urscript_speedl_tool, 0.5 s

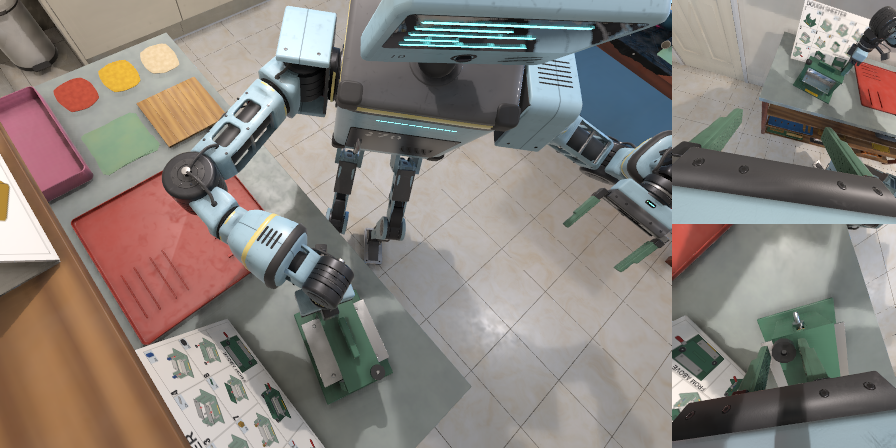R 38 799 152, 0 100 0, 94 0 35, 39. L 565 595 242, -58 62 -52, -68 -1 74, 110. Base. Camera 947, 8 91 40, 100 -9 0

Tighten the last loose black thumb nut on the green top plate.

speedl(in_tool([-0.001, 0.000, -0.001, -0.01, 0.01, -0.46]), a=5) # right
rq_move(254) # right
speedl(in_tool([0.000, 0.000, 0.000, 0.00, 0.00, 0.00]), a=5) # left
rq_move(0) # left
set_base([0.000, 0.000, 0.000])
